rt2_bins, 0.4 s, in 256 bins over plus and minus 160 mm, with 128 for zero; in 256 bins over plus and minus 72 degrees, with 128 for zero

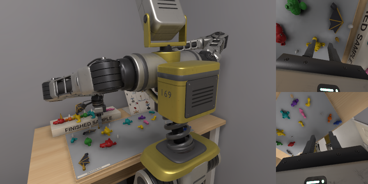R 301 -234 291, 0 1 -100, -46 -89 0, 42. L 479 148 75, -1 0 -100, 97 -24 -1, 39. Base. Camera -405 377 516, 83 -48 -27, -51 -86 -4

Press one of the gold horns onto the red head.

0 112 117 48 128 128 108 157 169 127 124 128 128 127 165 128 128 128
